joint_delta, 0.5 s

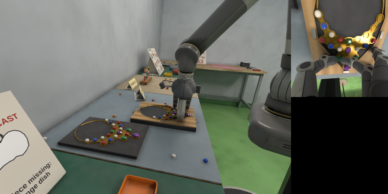R joints -62 13 -44 132 -6 45 74, 425 109 827, 3 -9 -100, 32 -94 10, 7, tips 0 -18 158, 30 102 173, 0 12 160, -30 101 173. Torso joints 624. Base. Camera 217 747 1134, 50 -80 -33, -84 -54 5

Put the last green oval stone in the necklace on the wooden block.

R514490501497505514475508t500496500i500500500m500504500r500500500 B500500500
